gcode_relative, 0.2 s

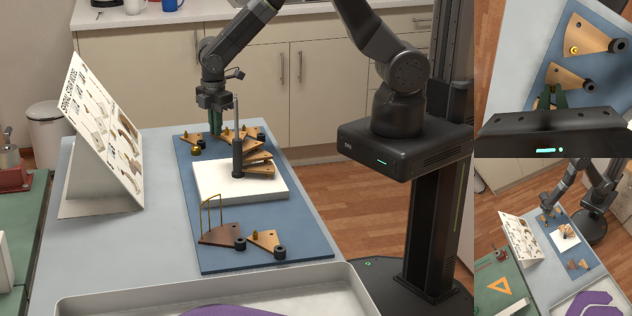R 465 -298 888, 0 0 -100, -11 99 0, 10. Base. Camera 1287 1057 1572, -49 -75 -44, -83 56 -3

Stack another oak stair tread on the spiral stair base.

G91 G1 X1.3 Y-0.2 Z12.8 A0.0 B0.0 C0.0 S0.0
